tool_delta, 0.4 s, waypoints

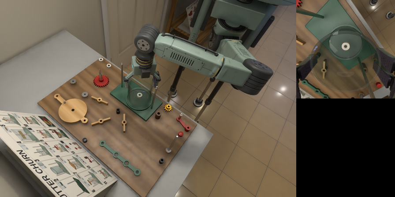R 43 664 499, 0 100 0, 98 0 20, 109. Base. Camera 807, 9 84 54, 99 -11 0

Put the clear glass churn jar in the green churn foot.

R500500507500500500490
